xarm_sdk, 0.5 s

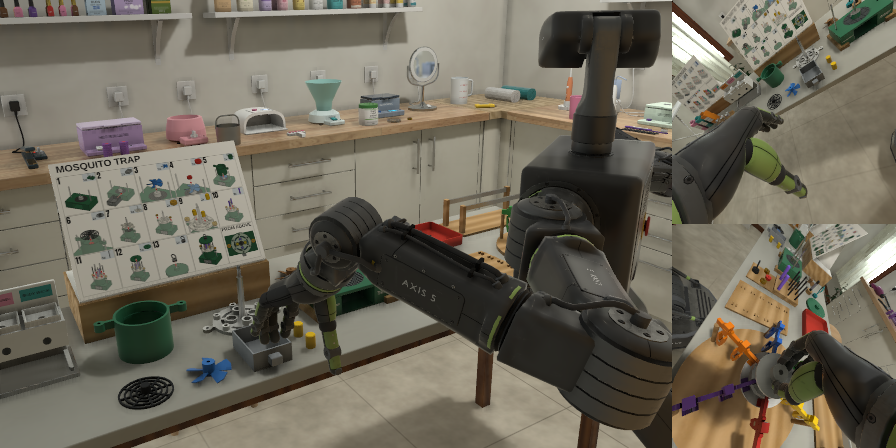R 173 -639 128, 0 0 -100, 70 71 0, 22, tips 15 28 124, 21 66 126, 4 64 125, -13 59 122, -28 61 109. L 287 451 219, 0 0 -100, -94 35 0, 96, tips 15 12 123, 21 -106 124, 4 -106 125, -13 -107 122, -28 -104 102. Base. Camera -113 1055 646, 47 -82 -33, -87 -49 -2
right.set_servo_cartesian([173.4, -639.0, 127.7, -179.9, 0.0, 135.5])
right.set_gripper_position(199)
right.move_thumb(15.1, 27.6, 124.2)
right.move_index(20.8, 66.1, 125.6)
right.move_middle(4.2, 64.0, 125.0)
right.move_ring(-12.8, 59.1, 121.8)
right.move_little(-27.5, 61.0, 109.5)
left.set_servo_cartesian([287.3, 450.9, 219.0, -180.0, -0.2, -110.2])
left.set_gripper_position(850)
left.move_thumb(15.1, 12.0, 123.1)
left.move_index(21.1, -105.7, 124.2)
left.move_middle(4.0, -106.2, 125.3)
left.move_ring(-12.5, -106.9, 121.5)
left.move_little(-28.1, -104.4, 102.2)
base.move(0.0, 0.0, 0.0)

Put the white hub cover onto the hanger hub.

right.set_servo_cartesian([173.5, -638.9, 114.3, -179.9, 0.0, 135.4])
right.set_gripper_position(62)
right.move_thumb(15.5, 36.8, 122.1)
right.move_index(20.3, 57.5, 123.4)
right.move_middle(4.4, 62.4, 124.7)
left.set_servo_cartesian([287.2, 450.9, 219.0, -180.0, -0.2, -110.2])
